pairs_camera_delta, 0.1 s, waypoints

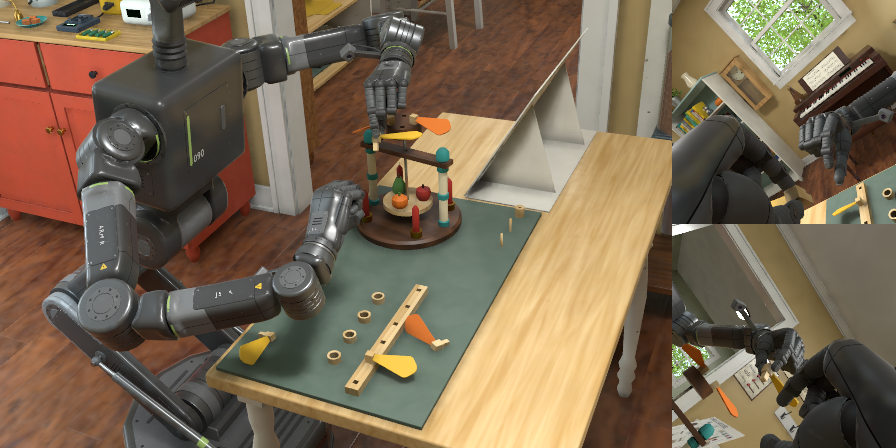R 33 -38 1455, 62 -21 76, -18 -98 -12, 15, tips 15 26 124, 16 68 125, 6 44 74, -10 40 66, -22 39 60. L 74 -164 1512, -3 100 -6, 30 6 95, 1, tips 15 -35 124, 16 -56 125, 7 -45 63, -10 -43 56, -22 -41 51. Base. Camera 955, -8 -85 -52

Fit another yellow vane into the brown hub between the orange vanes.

R: position x=-28 y=+24 z=+3 rotation rx=-15.3 ry=+0.8 rz=-2.8 grip=+1 thumb thumb_x=+0 thumb_y=+0 thumb_z=+0 index index_x=+0 index_y=+0 index_z=+0 middle middle_x=+0 middle_y=-1 middle_z=+0 ring ring_x=+0 ring_y=+0 ring_z=+0 little little_x=+1 little_y=+0 little_z=-1 | L: position x=+17 y=-48 z=+18 rotation rx=+6.7 ry=-7.3 rz=-1.6 thumb thumb_x=+1 thumb_y=-13 thumb_z=-4 index index_x=+2 index_y=+13 index_z=-5 ring ring_x=+0 ring_y=+0 ring_z=+0 little little_x=+1 little_y=+1 little_z=+1 | base forward=+0 left=+0 turn_left=+0.0
